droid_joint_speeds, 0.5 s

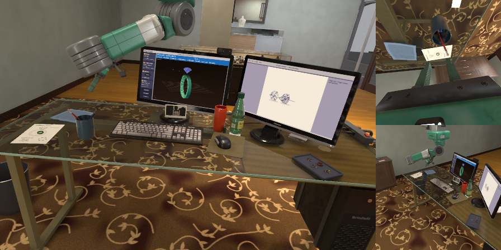R joints -55 72 110 143 -32 -101 -100, 368 -58 231, 52 15 -84, -25 97 1, 36. Torso joints 215. Base. Camera -103 968 528, 2 -92 -40, -100 -5 7

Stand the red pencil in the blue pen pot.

[0.00, 0.06, -0.36, -0.15, -0.91, 0.08, 0.14, 0.67, -0.002, 0.000, 0.000, 0.000]
